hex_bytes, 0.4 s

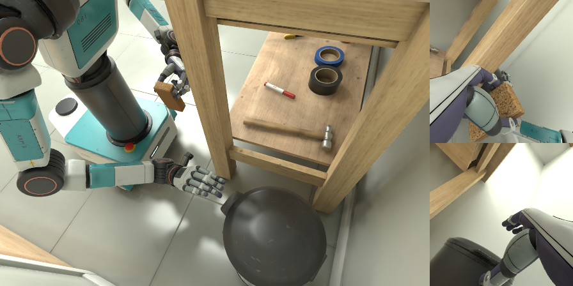R -73 641 259, 84 22 -50, 18 -98 -12, 93, tips 15 -10 122, 21 103 119, 4 105 123, -13 105 119, -28 102 98. L -222 552 554, -46 13 -88, -88 5 47, 56, tips 16 -11 123, 24 -81 123, 6 -81 123, -8 -28 64, -17 -31 56. Camera 1018, -11 84 53, 99 13 0

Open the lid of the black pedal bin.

7F087383F77D7A680E00080080080080080080080080080080080080080080080088683D8B38E296575A903800800800800800800800800800800800800800800800
